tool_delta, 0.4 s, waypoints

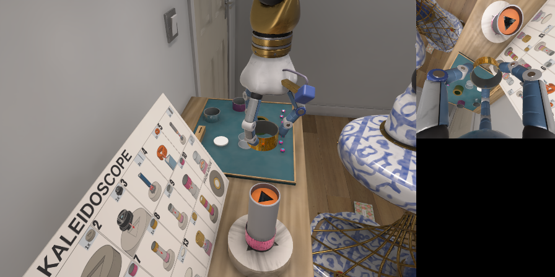R 89 297 412, 0 100 0, -99 0 12, 54, tips 0 -34 146, 31 18 146, -30 17 146. Base. Camera 1364, -3 61 79, 100 5 0

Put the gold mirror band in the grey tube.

R575507511500500499485t500511496i485491495m515491495 B500500500
